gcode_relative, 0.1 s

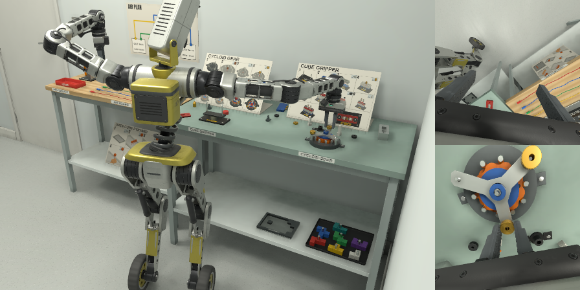R 304 -706 68, 0 0 -100, 26 96 0, 24. L 285 425 317, 0 0 -100, 91 41 0, 110. Base. Camera -1472 -601 778, 88 22 -43, 24 -97 0

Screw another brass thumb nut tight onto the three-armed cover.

T1 G91 G1 X0.0 Y0.0 Z0.0 A0.0 B0.0 C0.0 S0.0
